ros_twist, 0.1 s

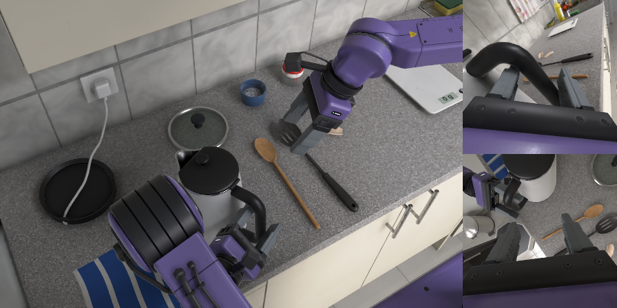R 473 -27 321, 18 40 -90, 91 -42 0, 66. L 428 62 159, 47 -88 -5, -69 -33 -64, 60. Camera 31 367 992, 53 -31 -79, -50 -87 0

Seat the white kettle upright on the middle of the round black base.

right_twist: {linear: {x: 0.000, y: 0.000, z: 0.000}, angular: {x: 0.00, y: 0.00, z: 0.00}}
right_gripper: {position: 0.066}
left_twist: {linear: {x: 0.000, y: 0.000, z: 0.000}, angular: {x: 0.00, y: 0.00, z: 0.00}}
left_gripper: {position: 0.054}
